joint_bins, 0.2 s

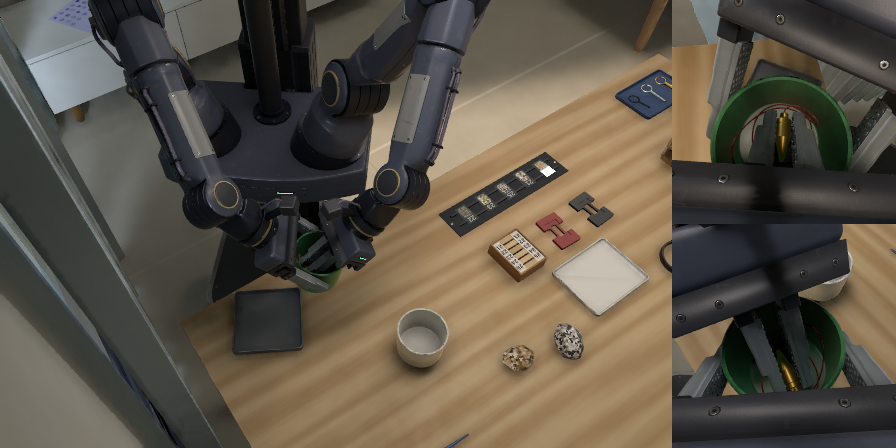R joints -43 47 -17 90 51 47 81, 439 177 168, -7 70 -72, 100 10 0, 88. L joints 30 18 22 115 28 40 84, 443 158 157, 26 -65 -71, -90 -42 6, 13. Torso joints 460. Camera 985 282 1018, -59 -8 -80, -11 99 -2

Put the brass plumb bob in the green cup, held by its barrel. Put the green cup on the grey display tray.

128 128 128 128 128 128 128 186 128 128 128 128 128 128 128 18 128
